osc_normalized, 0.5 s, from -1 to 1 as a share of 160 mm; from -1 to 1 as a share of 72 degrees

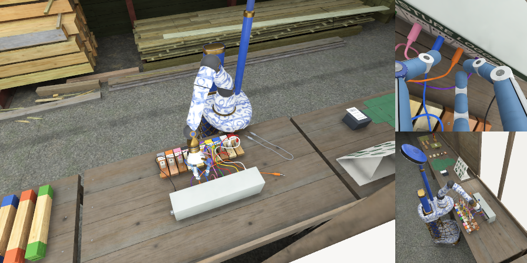R 489 -320 130, 50 -1 -86, 1 -100 2, 26, tips 0 -39 147, 10 6 147, -10 6 147. Base. Camera 962 -458 1092, -61 18 -77, 31 95 -3

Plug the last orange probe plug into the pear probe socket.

[0.130, 0.721, 0.263, 0.017, 0.011, 0.251, 0.64, 0.000, 0.000, 0.000, 0.000, 0.000, 0.000, 0.000, 0.000, 0.000, 0.000, 0.000, 0.000]
